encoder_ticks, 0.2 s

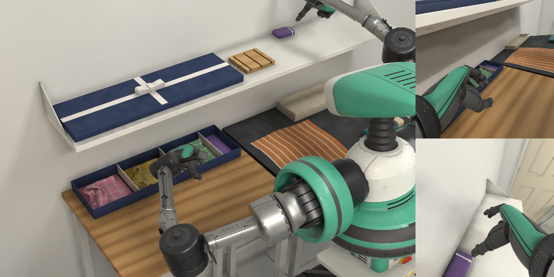R joints 124 26 -113 43 -114 81 -66, 738 -390 1172, 54 -5 -84, -1 -100 5, 94, tips 15 -8 124, 24 101 126, 7 101 126, -10 40 66, -22 39 60. L joints 47 71 -47 104 111 -40 -17, 518 209 915, 0 -48 -88, -82 50 -27, 35, tips 15 -22 124, 24 -72 125, 6 -72 125, -10 -40 66, -21 -39 59. Torso joints 230. Base. Camera -701 983 2119, 67 -44 -60, -55 -83 0
3456,2347,765,2532,755,2972,1297,94,15,-8,124,24,101,126,7,101,126,-10,40,66,-22,39,60,2586,2861,1517,3237,3314,1596,1852,35,15,-22,124,24,-72,125,6,-72,125,-10,-40,66,-21,-39,59,230,0,0,2048

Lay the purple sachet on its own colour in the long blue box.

3456,2348,765,2533,754,2972,1298,93,15,-7,125,24,101,126,6,102,125,-10,40,66,-21,39,60,2587,2860,1516,3235,3313,1595,1854,35,15,-22,124,23,-72,125,6,-72,125,-10,-41,66,-21,-40,59,230,0,0,2048
